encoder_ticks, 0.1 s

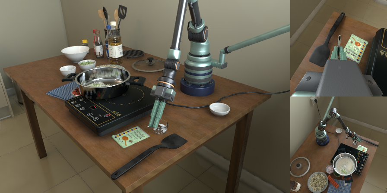R joints -20 29 128 -19 0, 450 162 62, 62 22 -75, 34 -94 0, 7. Camera 948 721 556, -57 -69 -45, -76 65 -3
1823,2384,3507,1832,2050,7

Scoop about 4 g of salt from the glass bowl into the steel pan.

1823,2397,3421,2006,2051,0
